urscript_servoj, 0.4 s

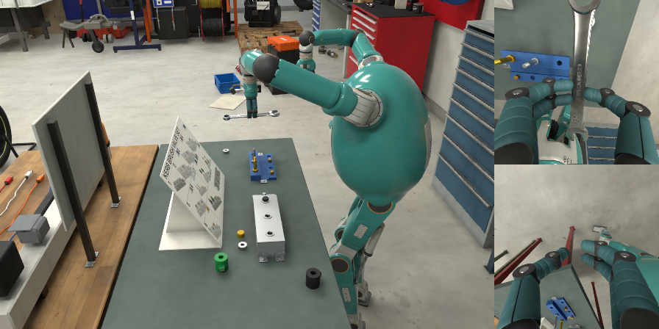R joints 76 91 -47 126 -72 96 48, 343 -300 175, 0 2 -100, -99 -14 0, 17, tips 0 -20 144, 12 14 145, -12 14 145. L joints 121 52 -97 95 -64 78 -1, 464 97 177, 0 0 -100, 46 -89 0, 13, tips 0 17 129, 12 -12 131, -12 -13 131. Torso joints 477. Base. Camera -124 1547 830, 34 -80 -49, -93 -37 -4
servoj([1.3296, 1.5956, -0.8256, 2.2020, -1.2570, 1.6685, 0.8437]) # right
rq_move(220) # right
set_thumb([0.000, -0.020, 0.144]) # right
set_index([0.012, 0.014, 0.145]) # right
set_middle([-0.012, 0.014, 0.145]) # right
servoj([2.1079, 0.9130, -1.6987, 1.6662, -1.1160, 1.3661, -0.0149]) # left
rq_move(229) # left
set_thumb([0.000, 0.017, 0.129]) # left
set_index([0.012, -0.012, 0.131]) # left
set_middle([-0.012, -0.013, 0.131]) # left
set_torso([0.477])
set_base([0.000, 0.000, 0.0000])

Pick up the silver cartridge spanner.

servoj([1.3317, 1.5935, -0.8255, 2.2041, -1.2568, 1.6703, 0.8483]) # right
rq_move(217) # right
set_thumb([0.000, -0.019, 0.145]) # right
set_index([0.012, 0.018, 0.146]) # right
set_middle([-0.012, 0.018, 0.146]) # right
servoj([2.1078, 0.9170, -1.6982, 1.6689, -1.1157, 1.3657, -0.0158]) # left
rq_move(255) # left
set_thumb([0.000, 0.009, 0.124]) # left
set_index([0.012, -0.006, 0.128]) # left
set_middle([-0.012, -0.005, 0.127]) # left
set_base([-0.009, 0.032, 0.0551])
